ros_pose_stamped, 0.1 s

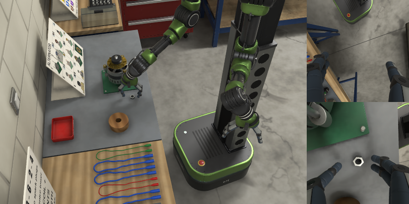R 512 -115 31, -3 1 -100, -93 35 3, 67, tips 0 -46 145, 12 38 147, -12 37 147. L 199 481 256, 0 0 -100, -81 59 0, 126, tips 0 75 145, 12 -74 147, -12 -74 147. Base. Camera 798 1129 1439, -20 -62 -76, -94 34 -3
right_pose: {position: {x: 0.5119, y: -0.1148, z: 0.0307}, orientation: {x: 0.568, y: -0.823, z: -0.014, w: 0.010}}
right_gripper: {position: 0.0671}
right_thumb: {thumb_x: 0.0000, thumb_y: -0.0462, thumb_z: 0.1452}
right_index: {index_x: 0.0115, index_y: 0.0384, index_z: 0.1466}
right_middle: {middle_x: -0.0115, middle_y: 0.0375, middle_z: 0.1466}
left_pose: {position: {x: 0.1991, y: 0.4812, z: 0.2560}, orientation: {x: 0.453, y: -0.891, z: 0.001, w: 0.000}}
left_gripper: {position: 0.1261}
left_thumb: {thumb_x: 0.0000, thumb_y: 0.0752, thumb_z: 0.1454}
left_index: {index_x: 0.0115, index_y: -0.0741, index_z: 0.1465}
left_middle: {middle_x: -0.0115, middle_y: -0.0741, middle_z: 0.1465}
base: {forward: 0.0000, left: 0.0000, turn_left: 0.000}

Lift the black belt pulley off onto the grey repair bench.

right_pose: {position: {x: 0.5121, y: -0.1221, z: 0.0761}, orientation: {x: 0.564, y: -0.825, z: -0.014, w: 0.010}}
right_gripper: {position: 0.0684}
right_thumb: {thumb_x: 0.0000, thumb_y: -0.0440, thumb_z: 0.1451}
right_index: {index_x: 0.0115, index_y: 0.0424, index_z: 0.1464}
right_middle: {middle_x: -0.0115, middle_y: 0.0413, middle_z: 0.1463}
left_pose: {position: {x: 0.1987, y: 0.4812, z: 0.2560}, orientation: {x: 0.453, y: -0.891, z: 0.001, w: 0.000}}
